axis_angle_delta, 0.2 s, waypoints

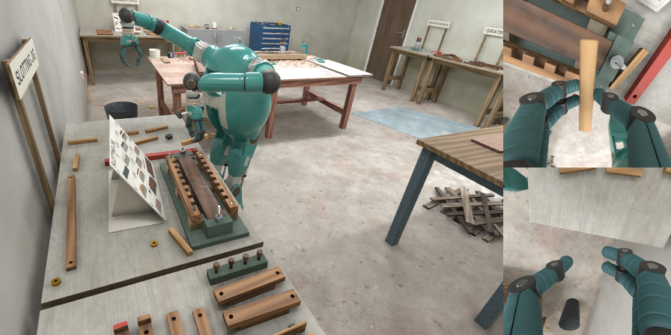R 398 -372 323, 0 1 -100, 100 -9 0, 38, tips 0 -28 145, 12 27 147, -12 27 147. L 466 304 161, -1 3 -100, -1 -100 -3, 13, tips 0 15 145, 12 -15 146, -12 -15 147. Base. Camera 1143 1280 721, -63 -59 -51, -71 70 8

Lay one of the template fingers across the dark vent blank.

right position: 0.0 0.0 0.0; thumb: 0.0 0.0 0.0; index: 0.0 0.0 0.0; middle: 0.0 0.0 0.0
left position: 2.8 1.9 -1.5; rotation: 0.00 -0.05 -1.00 9.0; gripper: 0.0; thumb: 0.0 -1.5 -0.6; index: 0.0 1.1 -0.5; middle: 0.0 1.2 -0.5
base: 0.0 0.0 0.0
